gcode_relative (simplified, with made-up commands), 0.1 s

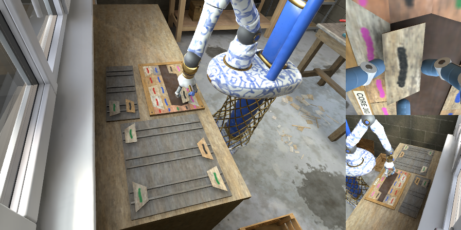R 373 64 38, -4 -22 -98, 87 -49 7, 55, tips 0 -32 146, 27 16 146, -37 22 147. Base. Camera 703 814 781, -23 -61 -76, -96 25 10

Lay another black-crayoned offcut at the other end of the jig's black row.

G91 G1 X2.8 Y-0.7 Z-3.0 A0.6 B0.3 C0.0 S52.9
